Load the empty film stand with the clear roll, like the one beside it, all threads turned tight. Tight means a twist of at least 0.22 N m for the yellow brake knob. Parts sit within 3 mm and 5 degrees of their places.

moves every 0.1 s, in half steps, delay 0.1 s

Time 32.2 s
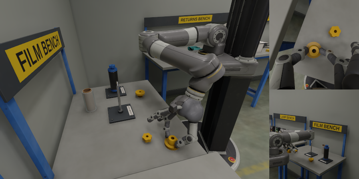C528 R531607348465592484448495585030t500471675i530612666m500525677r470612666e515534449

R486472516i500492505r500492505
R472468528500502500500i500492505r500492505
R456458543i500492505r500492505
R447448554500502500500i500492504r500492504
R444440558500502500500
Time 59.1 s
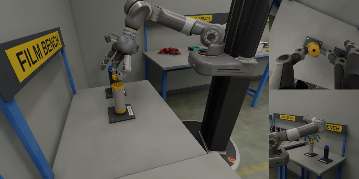C528 R476561401463591483448495585033t500470676i530600674m500527678r470599674e528501508

R502508500
R500510500
R500512500
R500510500
R500510500
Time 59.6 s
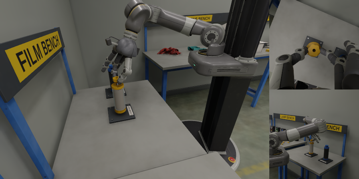C528 R476564401463591483448495585033t500470676i530600674m500527678r470599674e528502508

R500510500
R500510500
R500508502
Rm500491498
R500500500t500506498i500498501m500488496r500499501
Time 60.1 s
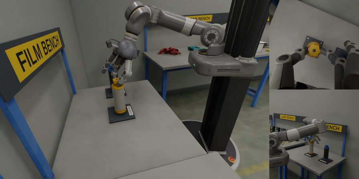C528 R476566401463591483448495585033t500471676i530600674m500527678r470599674e528503508

Ri500497501r500497501
Ri500496502m500489497
Rr500497501
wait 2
Rt500503499m500494498
R500500500501500496500t500501500m500499500
R498500500505500489500t500499500i500501500m500501500
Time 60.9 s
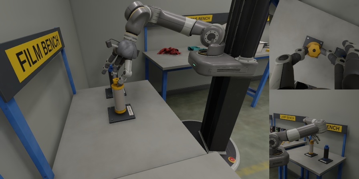C528 R476566401463591483448495585033t500470675i530596676m500527678r470596676e527503508

R498500500508502485500t500497500m500502500
R496500499511502478500t500496500m500504500
R494500499512500472500t500493500i500506496m500507500r500507496
R493500497514500470500i500515491r500516491
R494498499514500470500t500504500i500527481m500495500r500528482
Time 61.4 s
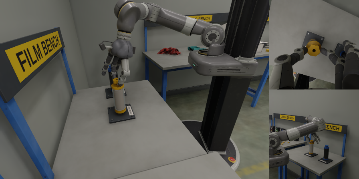C528 R475566401482598492448498585044t500465676i530599674m500533678r470599674e524499496

R496498499511500474500t500505500i500523484m500495500
R496498499507502481500t500505500m500495500
R498500500505502489500t500505500m500495500
R500500500t500501500m500498500
Rt500504499i500497503m500493498r500499501
